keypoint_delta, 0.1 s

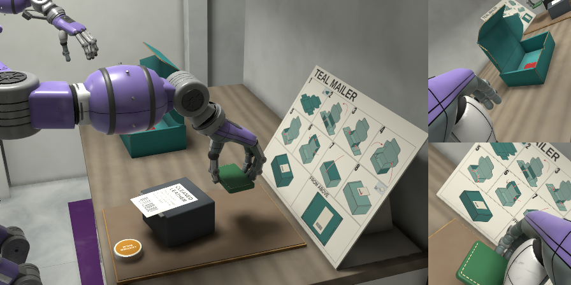R 42 506 894, 1 100 0, 91 -1 42, 53, tips 15 8 124, 21 76 125, 4 76 125, -12 76 122. L -443 470 1601, 19 98 -9, -88 21 43, 79, tips 15 0 124, 21 -94 125, 4 -94 125, -12 -95 121. Base. Camera 633, 0 44 90, 100 0 0

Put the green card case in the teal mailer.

R466499537511499506484501494t501520498i500489498m500495499r500497499 L500500500496501502504499498t500500500i500500501m500501500r500500500 B500500500
